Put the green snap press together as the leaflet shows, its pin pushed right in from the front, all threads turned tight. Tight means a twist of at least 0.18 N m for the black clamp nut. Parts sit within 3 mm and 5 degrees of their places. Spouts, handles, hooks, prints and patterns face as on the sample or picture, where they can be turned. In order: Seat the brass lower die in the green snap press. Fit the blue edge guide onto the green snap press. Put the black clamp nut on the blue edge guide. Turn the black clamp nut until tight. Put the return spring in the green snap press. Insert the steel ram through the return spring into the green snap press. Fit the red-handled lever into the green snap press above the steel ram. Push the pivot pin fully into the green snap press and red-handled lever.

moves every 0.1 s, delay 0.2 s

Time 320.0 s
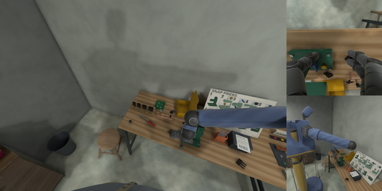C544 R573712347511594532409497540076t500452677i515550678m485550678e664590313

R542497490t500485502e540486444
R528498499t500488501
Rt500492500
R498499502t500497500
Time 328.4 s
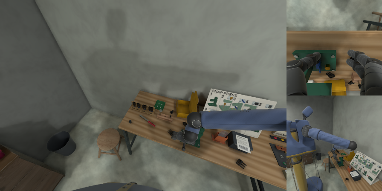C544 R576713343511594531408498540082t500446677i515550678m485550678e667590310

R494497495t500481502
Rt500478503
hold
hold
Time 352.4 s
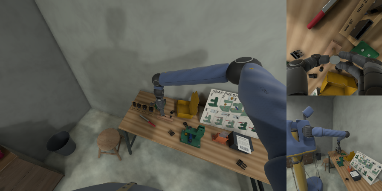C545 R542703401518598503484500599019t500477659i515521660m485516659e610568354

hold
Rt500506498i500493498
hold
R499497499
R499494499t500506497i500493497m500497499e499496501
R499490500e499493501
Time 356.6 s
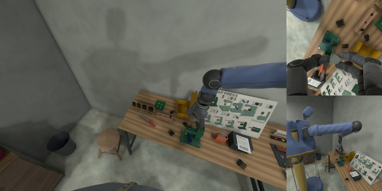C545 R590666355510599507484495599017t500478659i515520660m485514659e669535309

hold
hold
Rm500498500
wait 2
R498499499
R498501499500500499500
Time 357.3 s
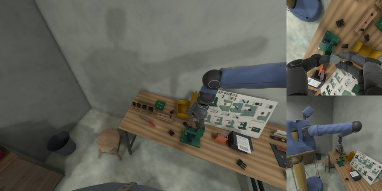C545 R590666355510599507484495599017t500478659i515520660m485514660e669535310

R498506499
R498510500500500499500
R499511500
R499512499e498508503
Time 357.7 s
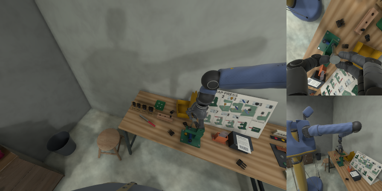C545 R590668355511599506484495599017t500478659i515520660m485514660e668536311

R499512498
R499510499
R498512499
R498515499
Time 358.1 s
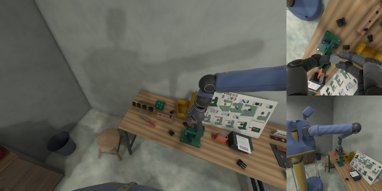C545 R590674355512599506484496599017t500478659i515520660m485514660e667539313

R499517499
R499517499
R498516499e498512503
R498513499e499507502
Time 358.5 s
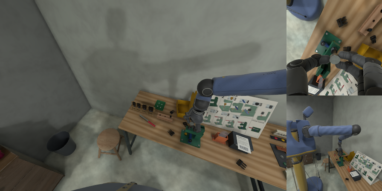C545 R590681355512599506484496599017t500478659i515520660m485514660e667545314

R499508499e500507500
R499503499
hold
hold
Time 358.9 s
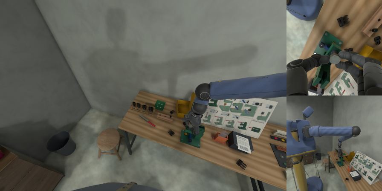C545 R590688355512599506484496599017t500478659i515520660m485514660e666548316

hold
R499499500t500505498i500493497
Rt500502499i500497499m500499500
Rt500499500i500501500m500501500
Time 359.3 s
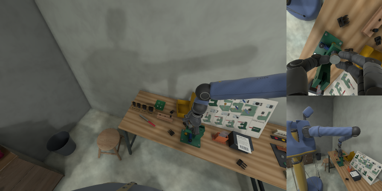C545 R590688355512599506484495599017t500478659i515520660m485514660e666548316

Rt500498500i500502500m500502500
Rt500497500i500503500m500504500
Rt500496500i500504500m500505500
Rt500495500i500505500m500510500
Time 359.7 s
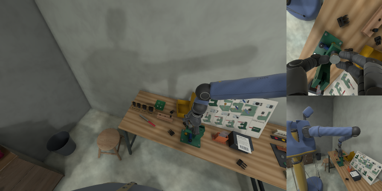C545 R590688355512599506484495599021t500476659i515522661m485515660e666548316

Rt500498500i500502500m500508500
hold
Rt500501500i500499500m500502500
hold
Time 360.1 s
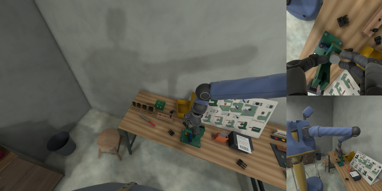C545 R590688355512599506484495599031t500472659i515526661m485524660e666548316

Rt500501500
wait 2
R499495499
R499491499
R498486499
R498483499
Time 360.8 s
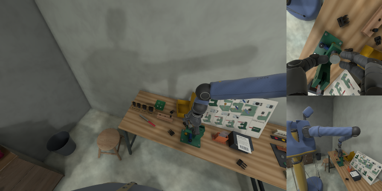C545 R590688355512599506484496599030t500473659i515526661m485525660e666548315

R499485499
R499490499
R498495499
hold
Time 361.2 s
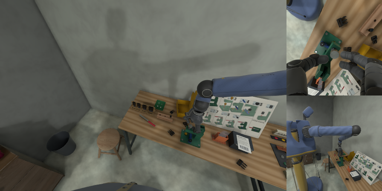C545 R590681355512599507484495599030t500473659i515526661m485525660e667544314

hold
hold
R499498499t500498502i500502502m500503502
Rt500485512i500516512m500516512
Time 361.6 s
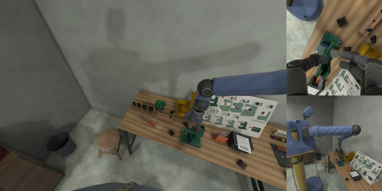C545 R590681355512599506484495599030t500473659i515526661m485525660e667544314

Rt500461520i500539519m500540520
Rt500447516i500551516m500551516
Rt500453507i500545507m500545507
hold
Rt500485497i500516497m500516497
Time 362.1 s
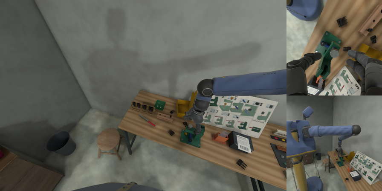C545 R590680355512599506484495599097t500440678i515559679m485560679e667544314

Ri500508498m500508498
hold
hold
R499496499499497499500t500511500i500491500m500491500
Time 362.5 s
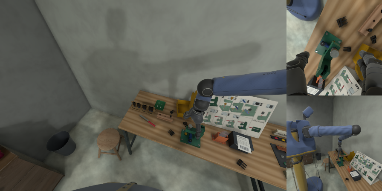C545 R590680355512599506484495599153t500410677i515589678m485588678e667544314

R498492500499493499500t500513500i500488500m500487500
R497487500499488500500t500512500i500488500m500488500e501491497
R497484500499483499500t500508500i500489500m500489500e502487496
R496480501499477499500t500507500i500489500m500488500e502486495
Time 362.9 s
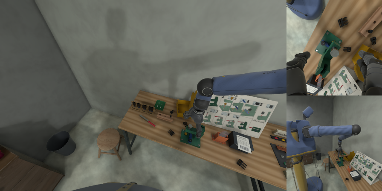C545 R590679355512599506479497598143t500417677i515582679m485582678e667543314

R494478501499473499500t500506500i500489500m500488500
R492476502500471499500t500506500i500489500m500489500
R490479503501470498500t500506500i500489500m500488500
R488482504502469498500t500507500i500489500m500488500e500488496
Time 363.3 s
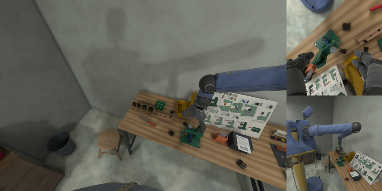C545 R588672356511599509447498585119t500427677i515569678m485568678e667537313

R487485504502469498500t500508500i500489500m500488500
R486487505503469497500t500509500i500489500m500488500
R485490505504469497500t500509500i500488500m500488500
R483492506505470496500t500509500i500488500m500488500e501499499
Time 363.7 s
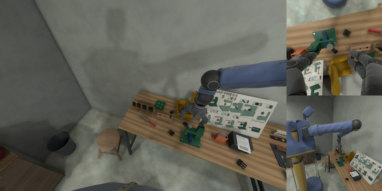C545 R585665358508599515417498556102t500433677i515558678m485556678e667531311

R481494507506470496500t500509500i500488500m500488500e500499500
R480497507506470495500t500509500i500488500m500488500e499502502
R479499507506470494500t500511500i500488500m500488500e498504504
R478500508505470493500t500511500i500487500m500488500e497504506
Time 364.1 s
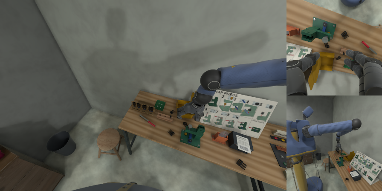C545 R577661361504597526400502505075t500445677i515543678m485541678e666529312

R478502509504470493500t500512500i500487500m500488500e493507509
R477504509503470492500t500512500i500488500m500494500e492506511
R476505509502471491500t500513500i500494500m500494500e486504516
R475507511502471490500t500513500i500496500e484504518
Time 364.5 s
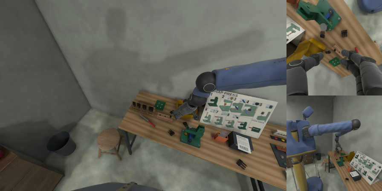C545 R568661366499594534409514460048t500458677i515529678m485527678e662530317

R475508511501470490500t500513500e481504519
R475510510500470490500t500507498i500493498m500493498e480504519
R474511510500471490500t500504500i500499500m500499500e478505520
R474512510500471490500t500502500e477506520
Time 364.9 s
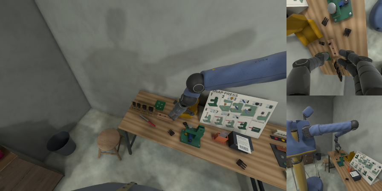C545 R557665370498594535439526425026t500473677i515522678m485521678e652531326

R474512511501470490500e477505519
R474513511501470490500
R474514511500471490500
R475515510500471490500
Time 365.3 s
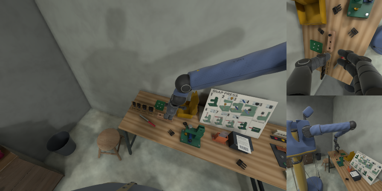C545 R546671375497594534483533407020t500478677i515520678m485520678e640532336

R476515510500470490500e472504517
R476515510500470490500
R476515510499470490500
R477516510497471491500
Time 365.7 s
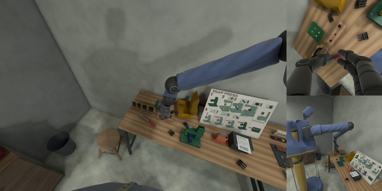C545 R535678380496595532531531410020t500478677i515520678m485520678e627534345

R478516510495471491500
R479515509494471491500
R479515508493471491500e475516512
R481515508492471492500e476519511
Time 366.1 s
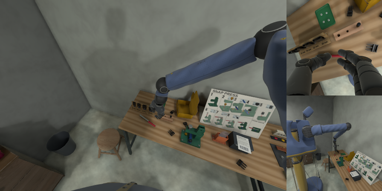C545 R526686385497596526572520433020t500478677i515520678m485520678e613536352

R482515509492471493500e472515511
R483514508492470494500e478522509
R484514506492470494500e478519508
R486514506493470495500
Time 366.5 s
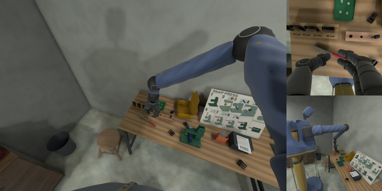C545 R518694388500599514596504471020t500478677i515520678m485520678e600541357

R486512506493470496500
R488512505493470497500
R490511504493470499500
R493510503494470500500e486514503
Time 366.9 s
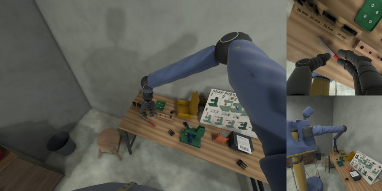C545 R512700391504600503598495517020t500478677i515520678m485520678e588546360

R494509503495472500500e490514503
R495508501497476500500e486507502
R496505500498480500500
R498503499498486500500
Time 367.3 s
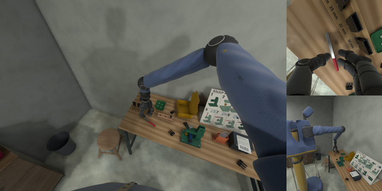C545 R509706393506600495581498559020t500478677i515520678m485520678e580550362

R498499501499492500500
hold
R499500499500499500500
hold
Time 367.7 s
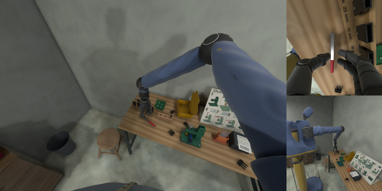C545 R508706393507600494565500576020t500478677i515520678m485520678e575548362

hold
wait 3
R499502499
R498506498
R497511496
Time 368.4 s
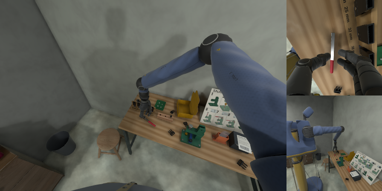C545 R508707393507600494564500576020t500478677i515520678m485520678e575548362

R497515496500501500500
R498515497
R499513499
R498509499
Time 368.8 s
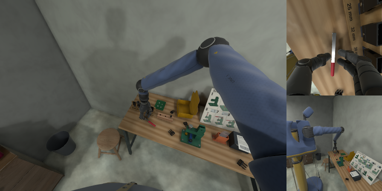C545 R507712392507600494565500576020t500478677i515520678m485520678e574552362

R498505498
R499501499
hold
hold
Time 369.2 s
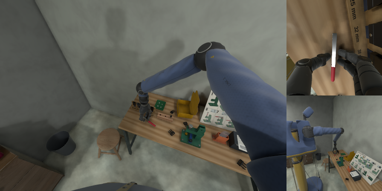C545 R507716392507600494565500576020t500478677i515520678m485520678e573556362

Rt500506500i500495500m500495500
hold
Ri500495500m500494500
Rt500501500i500495500m500494500
Ri500495500m500494500
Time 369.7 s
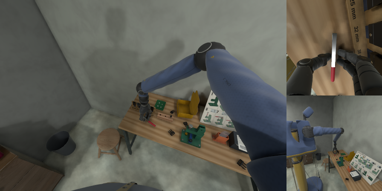C545 R507716392507600494565500576014t500482677i515518678m485517678e573556362

Ri500495500m500500499
Rt500502499i500499499m500498499
Rt500509497i500497498m500495498
Rt500514495i500493497m500490497
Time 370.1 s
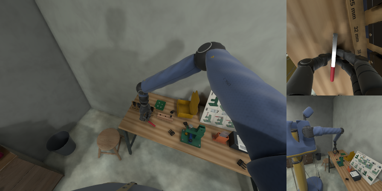C545 R507716392507600494565500576010t500482677i515513679m485514678e573556362

Rt500516493i500489496m500488495
hold
hold
hold
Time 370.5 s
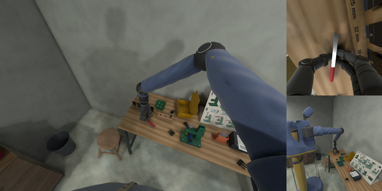C545 R507716392507600494565500576007t500484676i515514678m485513678e573556362

hold
R499496499
R499492499
R499487499
R499483499
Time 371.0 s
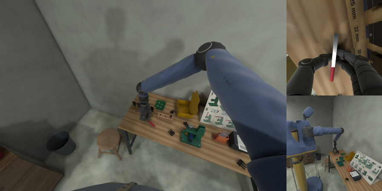C545 R507716392507600494565500576006t500485676i515514678m485513678e574555362

R499484499
R499488500
R499493500
hold
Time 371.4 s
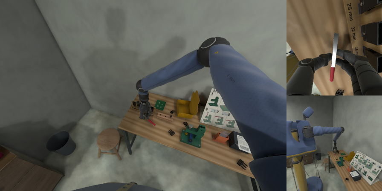C545 R507710392507600494565500576006t500485676i515514678m485513678e575551362

hold
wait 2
R500497498501503500500
R501495498502507500500
R503493497503511500500
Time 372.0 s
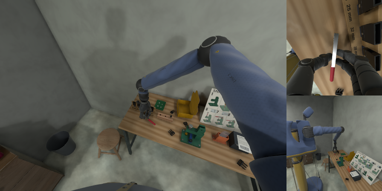C545 R507709392507600494565500576006t500485676i515514678m485513678e575550362

R506490496505516501500
R510487493507521502500
R515485491510525502500e548514491
R520482488512527503500e554515488
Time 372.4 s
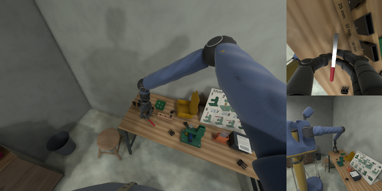C545 R509707391505600498577498564006t500485676i515514678m485513678e582549361

R525480486513527505500e551504486
R528478484513527506500e550495483
R531478482512527507500e550497481
R535475482511526508500e553494477
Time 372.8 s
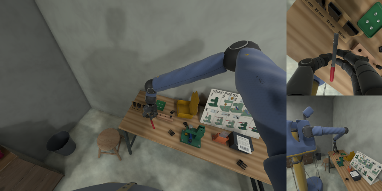C545 R518700387501599515596495527006t500485676i515514678m485513678e603552356

R538476480508526508500e553495474
R540476479505527509500e552493471
R542475479503527510500
R543475479501526510500
